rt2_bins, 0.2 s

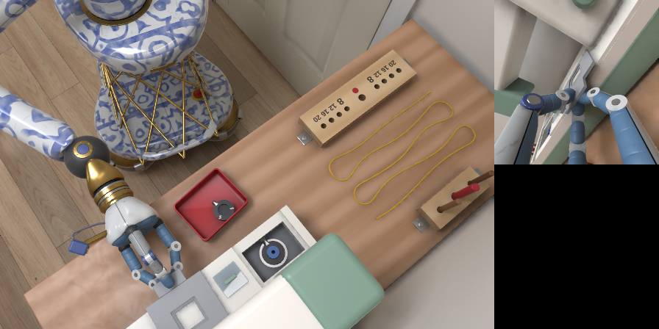R 682 -81 77, 97 24 -4, -4 0 -100, 0, tips 0 -9 145, 6 5 144, -4 5 145. Base. Camera 754 22 747, -29 12 -95, 38 92 0

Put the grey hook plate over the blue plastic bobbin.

0 123 136 139 130 124 128 164 128 128 128 128 128 128 128 128 128 128 128 128
